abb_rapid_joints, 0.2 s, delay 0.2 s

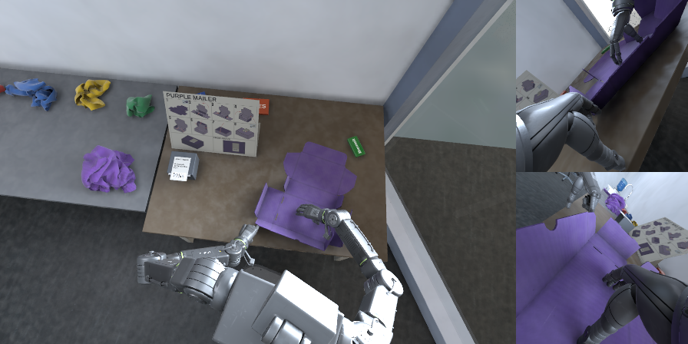R joints 38 23 -70 71 79 -44 -56, 455 -19 12, 2 3 -100, 10 99 3, 81, tips 12 -12 103, 17 90 104, 4 89 104, -11 90 102, -24 88 86. L joints -16 49 -49 117 -34 -46 78, 298 182 21, 18 -2 -98, -97 15 -18, 52, tips 13 4 105, 13 -83 106, 5 -36 62, -8 -34 56, -18 -33 50. Torso joints 842. Base. Camera 106 72 1374, 32 14 -94, 37 -93 -1
T_ROB_R: MoveAbsJ [37.7,22.9,-70.1,71.0,78.6,-43.6,-56.3], vmax, fine, tool0;
T_ROB_R: g_MoveTo 80.6;
T_ROB_R: Set_thumb [12.2,-11.9,102.7];
T_ROB_R: Set_index [17.5,89.7,103.9];
T_ROB_R: Set_middle [3.9,88.7,104.3];
T_ROB_R: Set_ring [-10.8,89.9,102.0];
T_ROB_R: Set_little [-23.5,87.8,85.8];
T_ROB_L: MoveAbsJ [-16.1,49.4,-49.1,117.3,-33.6,-46.0,77.9], vmax, fine, tool0;
T_ROB_L: g_MoveTo 51.7;
T_ROB_L: Set_thumb [13.0,4.4,104.6];
T_ROB_L: Set_index [12.8,-83.3,105.7];
T_ROB_L: Set_middle [5.2,-36.5,62.1];
T_ROB_L: Set_ring [-8.0,-33.5,55.7];
T_ROB_L: Set_little [-18.1,-33.1,50.4];
Set_torso [841.6];
Set_base [0.0,0.0,0.0];

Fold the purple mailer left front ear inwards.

T_ROB_R: MoveAbsJ [37.6,21.6,-70.7,68.1,78.6,-43.9,-57.2], vmax, fine, tool0;
T_ROB_R: Set_thumb [13.3,-7.8,103.7];
T_ROB_R: Set_index [16.8,88.8,103.8];
T_ROB_R: Set_middle [2.7,91.5,106.8];
T_ROB_R: Set_ring [-10.8,90.0,101.9];
T_ROB_R: Set_little [-24.1,88.4,85.2];
T_ROB_L: MoveAbsJ [-6.4,48.2,-50.5,120.6,-21.3,-51.9,69.1], vmax, fine, tool0;
T_ROB_L: g_MoveTo 51.6;
T_ROB_L: Set_thumb [13.0,3.7,105.3];
T_ROB_L: Set_index [12.8,-83.0,104.8];
T_ROB_L: Set_middle [5.3,-36.6,61.5];
T_ROB_L: Set_ring [-8.0,-33.5,55.8];
T_ROB_L: Set_little [-18.0,-33.1,50.5];
Set_torso [840.5];
